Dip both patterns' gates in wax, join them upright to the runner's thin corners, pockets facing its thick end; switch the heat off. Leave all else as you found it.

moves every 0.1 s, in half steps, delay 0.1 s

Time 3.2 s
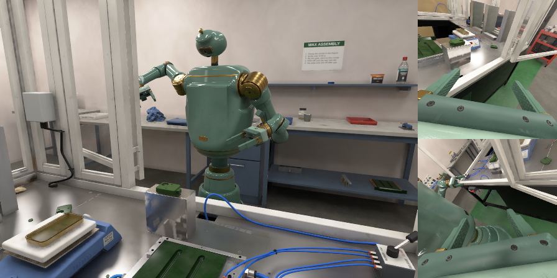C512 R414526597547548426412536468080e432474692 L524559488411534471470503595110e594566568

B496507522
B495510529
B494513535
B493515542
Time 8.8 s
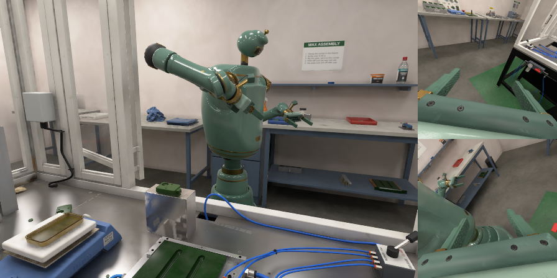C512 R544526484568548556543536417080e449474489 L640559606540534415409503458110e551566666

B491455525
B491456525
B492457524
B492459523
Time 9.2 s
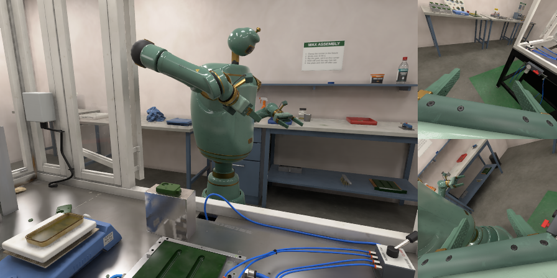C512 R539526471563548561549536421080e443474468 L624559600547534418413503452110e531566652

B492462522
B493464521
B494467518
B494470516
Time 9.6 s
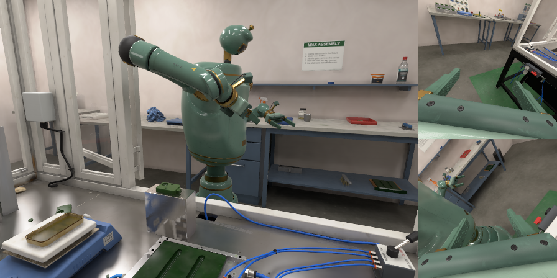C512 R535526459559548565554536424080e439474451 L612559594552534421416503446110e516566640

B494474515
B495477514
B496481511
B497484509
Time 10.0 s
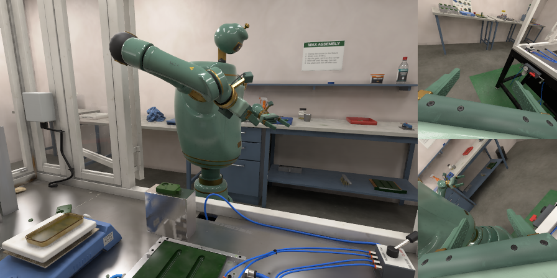C512 R533526453557548567557536426080e438474442 L605559590555534423418503443110e508566634

B497488507
B498492504
hold
hold
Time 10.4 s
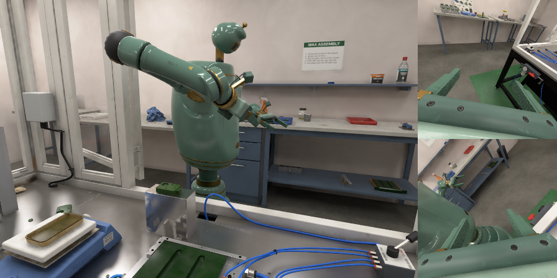C512 R532526449556548568558536427080e437474436 L601559588556534424419503442110e503566629

hold
hold
hold
R514498490
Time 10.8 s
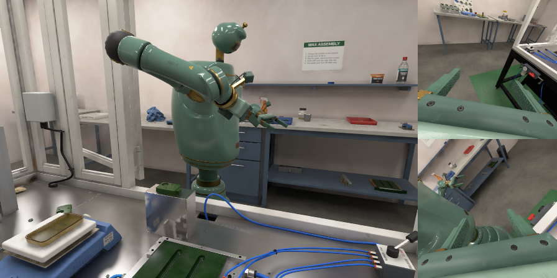C512 R532526449556548568558536427080e437474436 L602559588556534424419503442110e503566629

R533498478499502502500
R552506457496508507500
R566516439492516509500
R562530430488522512500
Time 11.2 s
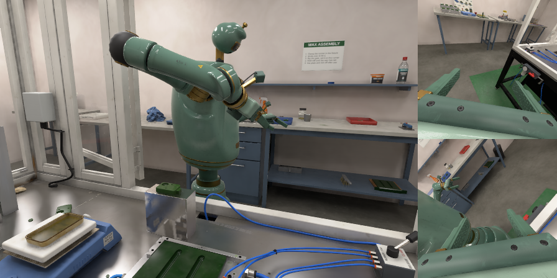C512 R542527441557552563552536423080e444477428 L602559588556534424419503442110e503566629

R551542428486528515500
R536548430483532516500
R521552435482532517500
R509554440483532516500
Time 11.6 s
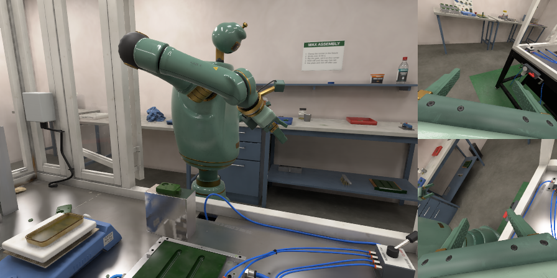C512 R551538426562565544530532410080e451477423 L602559588556534424419503442110e503566629

R499554441482532515500
R490554444482532515500
R481554446482532515500
R473552448482532515500
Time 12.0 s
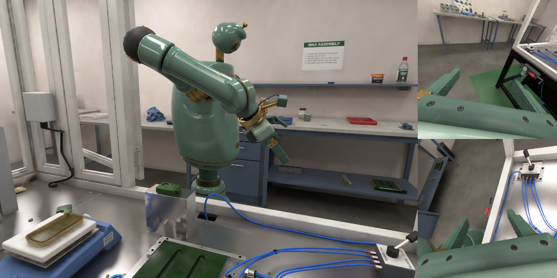C512 R549550414562576521505523403080e455473423 L602559588556534424419503442110e503566629

R465550450480532513500
R458550453481532512500
R451548453481530512500
R445544456479530511500
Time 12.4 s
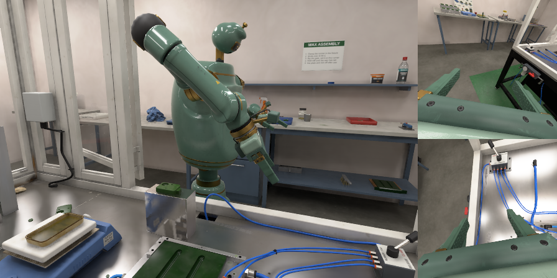C512 R541561403556582496480509402080e462464424 L602559588556534424419503442110e503566629

R438540459478530510500
R430536461476528509500
R420532462475528506500
R408526467474526505500
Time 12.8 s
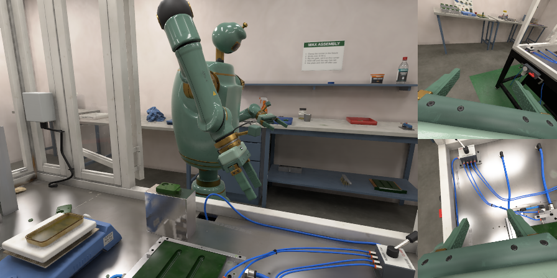C512 R528569395549583474462493408080e476456424 L602559588556534424419503442110e503566629

R396520471472524504500
R391510482472520499500
R393500495474514496500
R394490508478508494500
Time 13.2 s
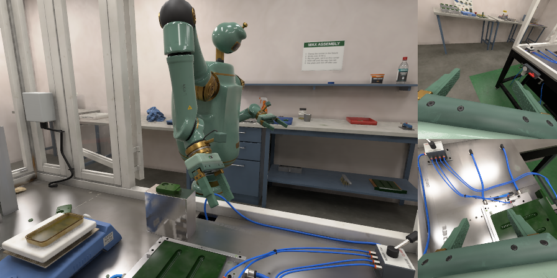C512 R502572390542574448447474420080e475458423 L602559588556534424419503442110e503566629

R398484521483504490500e452512506
R405476536488498485500e457508509
R413470550492492483500e460506511
R422468562498486480500
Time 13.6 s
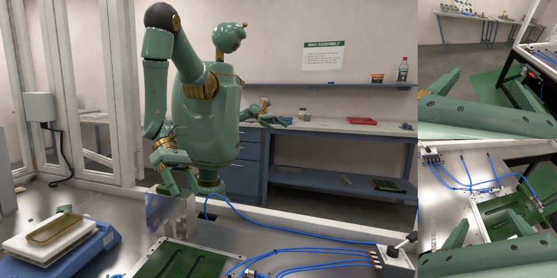C512 R481567398549565442445471422080e466460425 L602559588556534424419503442110e503566629

R430466572505482480500
R436468581513480480500
R443472585518478478500
R455486585521478478500
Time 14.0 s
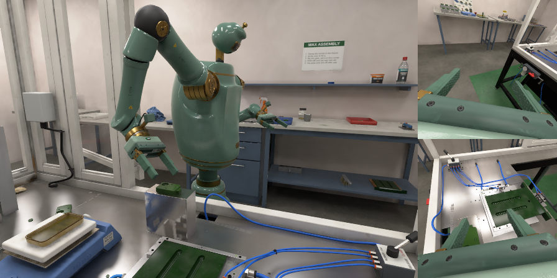C512 R466560414566560455454485413080e459462427 L602559588556534424419503442110e503566629

R463500578520482482500
R481516554516488489500
R494526529509492494500
R500520512
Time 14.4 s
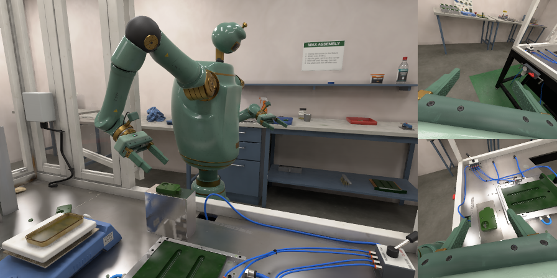C512 R461562427576557468462499408080e454470425 L602559588556534424419503442110e503566629

hold
hold
R501500503
R502502501
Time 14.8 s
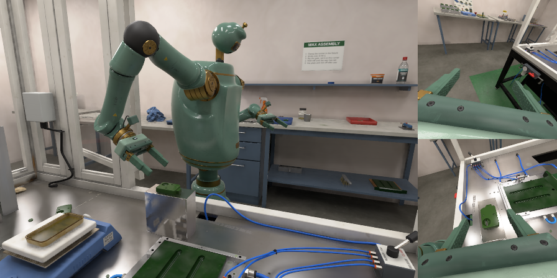C512 R461563427576557469462500407080e454471424 L602559588556534424419503442110e503566629

R507510497
R510520495500498500500
R517532492
R521540489502498501500
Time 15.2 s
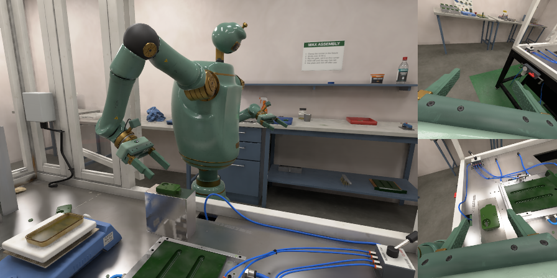C512 R463567426576557469463500407080e454472424 L602559588556534424419503442110e503566629

R520538491
R518530494
R515524495500500500500e507520488
R512518496e509520489
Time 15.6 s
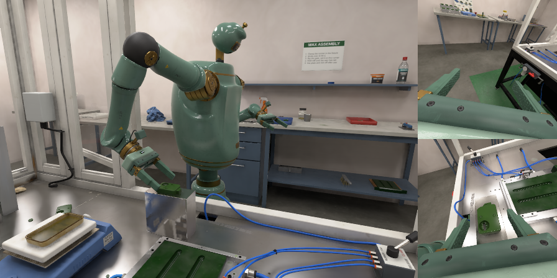C512 R468574424576557470464500407080e454478421 L602559588556534424419503442110e503566629

R508510498
hold
R500500500
hold
R500500500500500500460
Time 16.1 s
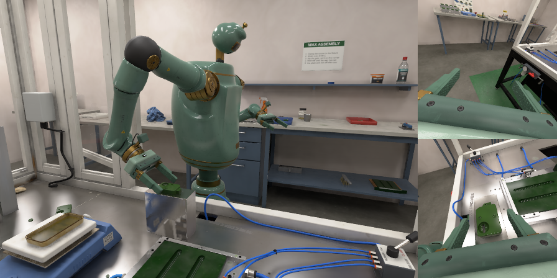C512 R469576424576557470464500407080e455481420 L602559588556534424419503442110e503566629

R500500500500500500460
R500498500500500500460
R500498500500500500460
R499500502500500500490
